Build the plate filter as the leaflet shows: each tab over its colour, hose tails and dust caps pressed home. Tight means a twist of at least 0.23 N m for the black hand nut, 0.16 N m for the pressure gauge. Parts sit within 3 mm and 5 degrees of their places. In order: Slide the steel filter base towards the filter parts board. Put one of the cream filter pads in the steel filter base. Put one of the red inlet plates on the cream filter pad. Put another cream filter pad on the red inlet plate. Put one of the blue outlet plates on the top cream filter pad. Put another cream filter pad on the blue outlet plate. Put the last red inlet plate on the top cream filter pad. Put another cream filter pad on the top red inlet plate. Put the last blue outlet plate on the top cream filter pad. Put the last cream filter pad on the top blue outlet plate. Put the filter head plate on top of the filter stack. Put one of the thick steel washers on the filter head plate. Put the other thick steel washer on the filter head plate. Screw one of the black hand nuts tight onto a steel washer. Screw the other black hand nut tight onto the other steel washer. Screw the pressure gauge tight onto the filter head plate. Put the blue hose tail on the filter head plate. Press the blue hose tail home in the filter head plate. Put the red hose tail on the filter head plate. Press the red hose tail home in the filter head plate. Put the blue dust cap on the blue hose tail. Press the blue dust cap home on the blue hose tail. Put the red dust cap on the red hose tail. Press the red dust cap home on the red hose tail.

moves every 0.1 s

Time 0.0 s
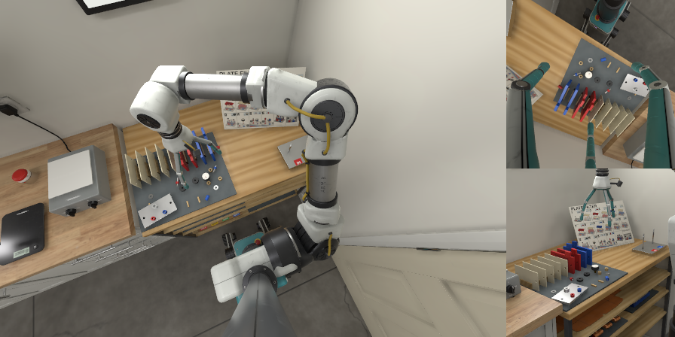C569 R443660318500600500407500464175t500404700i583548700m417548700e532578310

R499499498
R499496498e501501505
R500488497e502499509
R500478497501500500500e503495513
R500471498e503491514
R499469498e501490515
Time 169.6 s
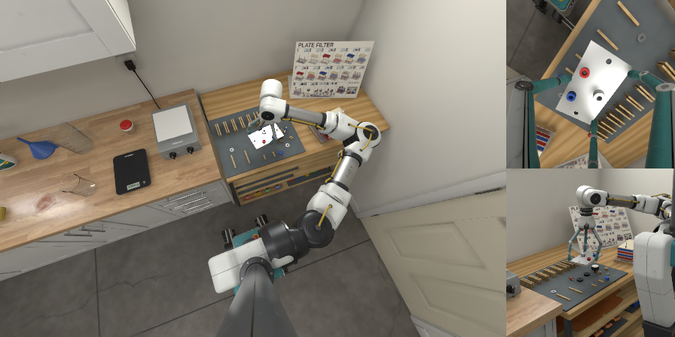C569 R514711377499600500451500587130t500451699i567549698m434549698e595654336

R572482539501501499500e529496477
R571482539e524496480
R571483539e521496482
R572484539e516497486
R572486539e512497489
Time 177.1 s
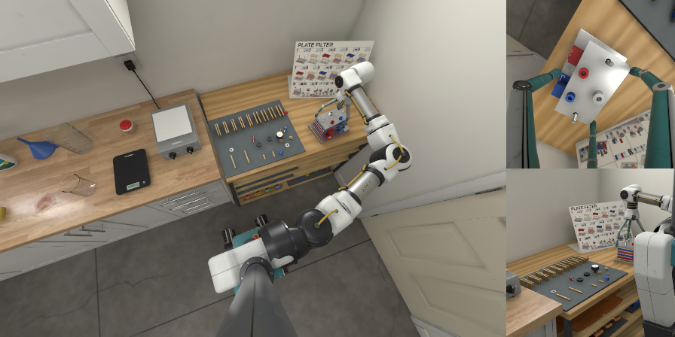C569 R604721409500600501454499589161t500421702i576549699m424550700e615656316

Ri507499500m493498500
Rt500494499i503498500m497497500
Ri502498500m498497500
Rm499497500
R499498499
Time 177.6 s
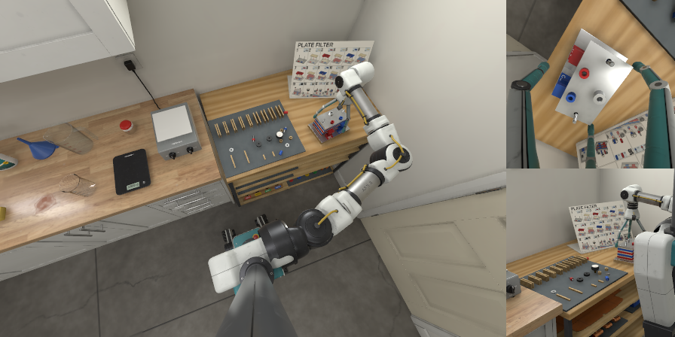C569 R604721409500600501454499589175t500403700i585549699m415549699e615656316

R498497501m500497501
R497492503i499499501m501497501
R496483504m502498501
R496478503i499500500m502501500
R497477501
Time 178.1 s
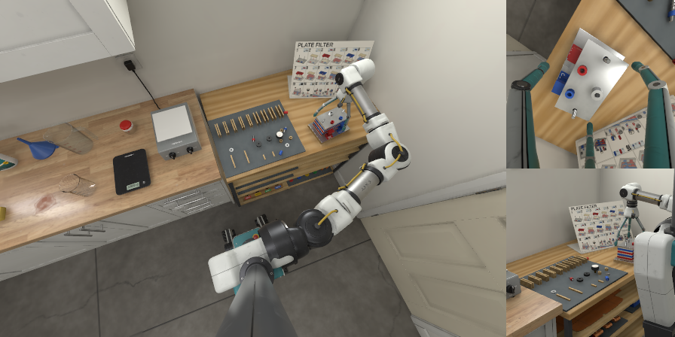C569 R604718411500600501454499589175t500403700i584548700m416547700e614656318

R498482500
hold
hold
hold
hold
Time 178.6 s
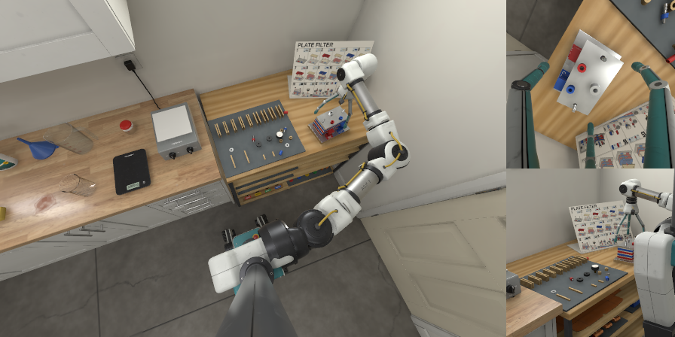C569 R603714411500600501454499589175t500403700i584548699m417548699e613655319

hold
hold
hold
hold
R500498499
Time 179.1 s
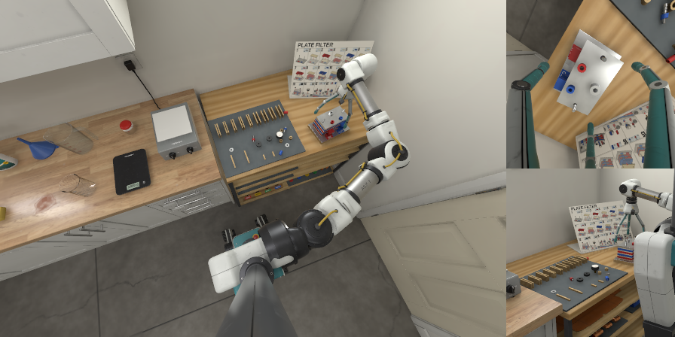C569 R603713411500600501454499589175t500403700i584548699m417548699e613655319

hold
hold
hold
hold
R499495498
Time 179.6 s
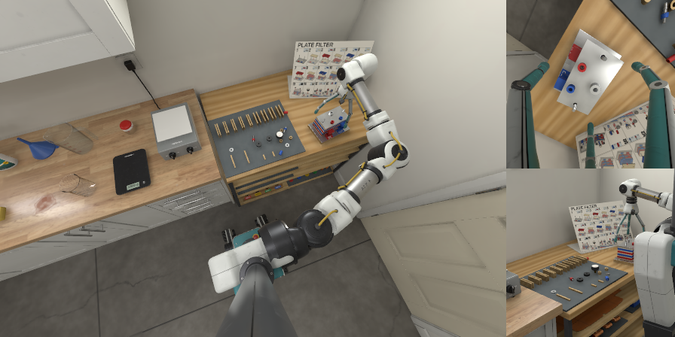C569 R604713411500600501454499589175t500403700i584548699m417548699e613655319

R499491498
R499488498e498495502
R499487498
R499490498
hold
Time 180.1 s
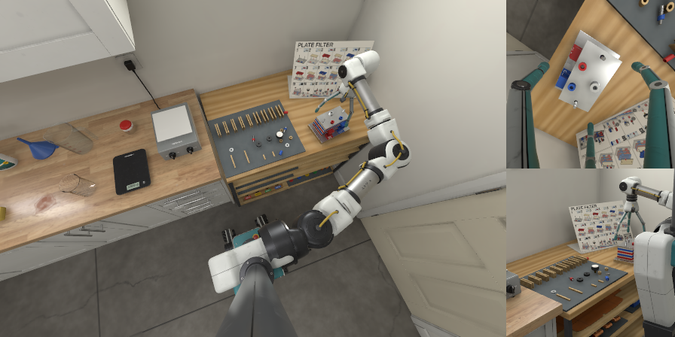C569 R604710411500600501454499589175t500403700i584548699m417548699e613653319

hold
hold
Rt500502501i499500500
Rt500527510i490496505m509495505
R499498499t500575515i459480514m540477514
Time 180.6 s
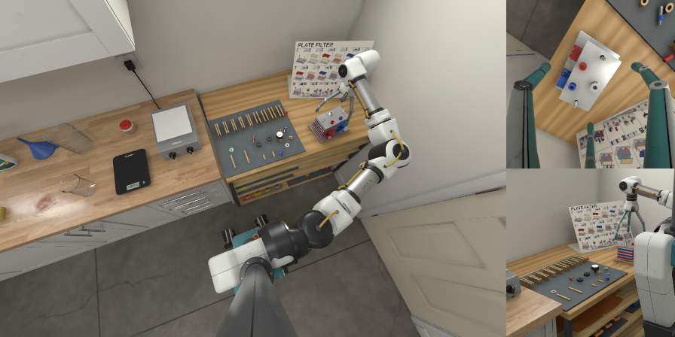C569 R604710411500600501454499589171t500412703i581547701m419547701e613653319

Rt500615501i427464512m570459513
Rt500633466i433467507m564462507
Rt500590463i451476498m546473498
Ri479489498m519488498
R499498498t500511492i497498500m504497500
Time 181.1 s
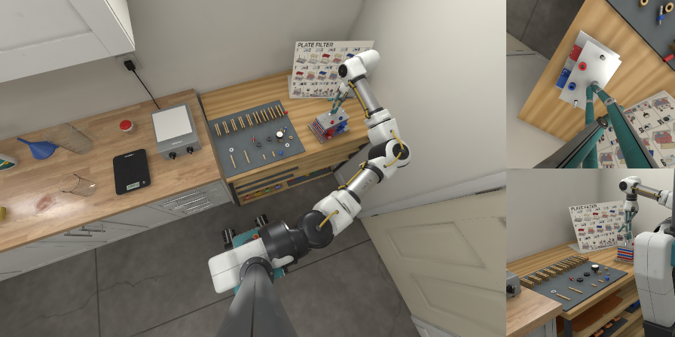C569 R604710411500600501454499589044t500573679i499508713m497498713e613653319

Rt500494504i501499497m508498495
Rt500470516i502496482m498504482
Rt500443522i504495454m494507456
Rt500438517i514501445m484513447
Rt500464506i514502459m485513463
